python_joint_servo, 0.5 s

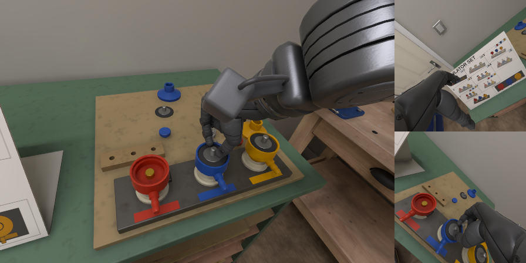R joints 147 57 -91 136 -84 84 -109, 387 -161 115, 0 0 -100, 98 17 0, 7, tips 15 32 124, 16 62 125, 6 45 63, -10 43 56, -22 42 51. L joints 36 123 30 93 122 -99 18, 329 401 333, 0 0 -100, -100 0 0, 96, tips 15 12 123, 21 -106 124, 4 -106 125, -13 -107 122, -28 -104 102. Torso joints 130. Base. Head -22 30. Camera 203 -33 345, 66 -32 -68, -36 -93 9
right.servo_j([2.558, 0.998, -1.595, 2.377, -1.473, 1.469, -1.905])
right.gripper.move(0.007)
right.move_thumb(0.015, 0.032, 0.124)
right.move_index(0.016, 0.062, 0.125)
right.move_middle(0.006, 0.045, 0.063)
right.move_ring(-0.010, 0.043, 0.056)
right.move_little(-0.022, 0.042, 0.051)
left.servo_j([0.634, 2.141, 0.521, 1.623, 2.137, -1.723, 0.322])
left.gripper.move(0.096)
left.move_thumb(0.015, 0.012, 0.123)
left.move_index(0.021, -0.106, 0.124)
left.move_middle(0.004, -0.106, 0.125)
left.move_ring(-0.013, -0.107, 0.122)
left.move_little(-0.028, -0.104, 0.102)
torso.move(0.130)
base.move(0.000, 0.000, 0.000)
head.move(-0.380, 0.516)

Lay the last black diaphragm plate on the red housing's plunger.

right.servo_j([2.504, 0.899, -1.653, 2.157, -1.541, 1.416, -2.029])
right.gripper.move(0.012)
right.move_thumb(0.016, 0.028, 0.124)
right.move_index(0.016, 0.065, 0.125)
right.move_middle(0.006, 0.043, 0.073)
right.move_ring(-0.010, 0.041, 0.064)
right.move_little(-0.022, 0.040, 0.058)
left.servo_j([0.633, 2.141, 0.520, 1.624, 2.137, -1.722, 0.323])
head.move(-0.377, 0.516)
